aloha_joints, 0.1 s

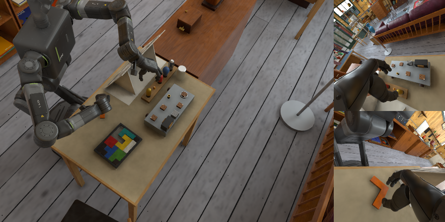R joints 79 58 -98 116 -67 59 110, 307 -158 56, -1 2 -100, -42 91 2, 41, tips 15 19 124, 24 75 125, 6 76 125, -10 40 65, -21 39 59. L joints 109 -3 -89 65 69 -96 86, 553 -70 312, 0 0 -100, -94 -35 0, 61, tips 15 -9 124, 24 -85 125, 6 -85 126, -10 -41 66, -21 -39 59. Torso joints 325. Base. Camera 708 -929 1495, -2 51 -86, 97 22 10
[1.897, -0.058, -1.551, 1.136, 1.199, -1.673, 1.499, 0.64, 0.015, -0.009, 0.124, 0.024, -0.085, 0.125, 0.006, -0.085, 0.126, -0.010, -0.041, 0.066, -0.021, -0.039, 0.059, 1.380, 1.018, -1.702, 2.023, -1.177, 1.026, 1.925, 0.43, 0.015, 0.019, 0.124, 0.024, 0.075, 0.125, 0.006, 0.076, 0.125, -0.010, 0.040, 0.065, -0.021, 0.039, 0.059, 0.325, 0.000, 0.000, 0.000]

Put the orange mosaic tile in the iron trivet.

[1.899, -0.060, -1.551, 1.132, 1.199, -1.673, 1.497, 0.64, 0.015, -0.009, 0.124, 0.024, -0.085, 0.125, 0.006, -0.085, 0.126, -0.010, -0.041, 0.066, -0.021, -0.039, 0.059, 1.368, 1.048, -1.779, 2.136, -1.292, 0.864, 2.091, 0.45, 0.015, 0.017, 0.124, 0.024, 0.076, 0.126, 0.006, 0.076, 0.125, -0.010, 0.040, 0.066, -0.021, 0.038, 0.059, 0.324, 0.000, 0.000, 0.000]
